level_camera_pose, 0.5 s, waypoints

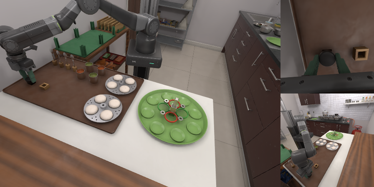R -541 516 619, 0 100 0, 95 0 -32, 41. Base. Camera 552, 7 67 74, 100 -10 0
R365629405500600500595500468041 B500500500

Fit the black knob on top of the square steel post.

R384618401500600500595500468037
